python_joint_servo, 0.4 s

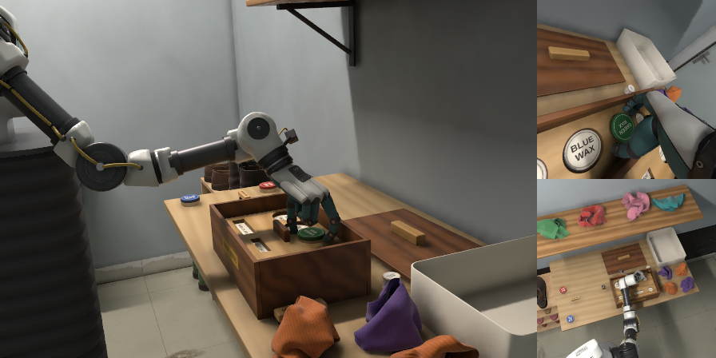R joints 33 16 67 -13 -73 49, 578 -444 87, 1 1 -100, 60 -80 0, 63, tips 15 7 125, 24 85 126, 6 85 125, -10 42 58, -22 41 52. Torso joints 378. Base. Camera 179 -1340 476, 32 91 -27, 94 -35 -6
arm.servo_j([0.576, 0.280, 1.163, -0.229, -1.276, 0.851])
arm.gripper.move(0.063)
arm.move_thumb(0.015, 0.007, 0.125)
arm.move_index(0.024, 0.085, 0.126)
arm.move_middle(0.006, 0.085, 0.125)
arm.move_ring(-0.010, 0.042, 0.058)
arm.move_little(-0.022, 0.041, 0.052)
torso.move(0.378)
base.move(0.000, 0.000, 0.000)

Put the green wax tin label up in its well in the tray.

arm.servo_j([0.583, 0.282, 1.187, -0.223, -1.305, 0.837])
arm.gripper.move(0.066)
arm.move_index(0.024, 0.088, 0.126)
arm.move_middle(0.006, 0.088, 0.125)
arm.move_ring(-0.010, 0.040, 0.065)
arm.move_little(-0.021, 0.040, 0.057)
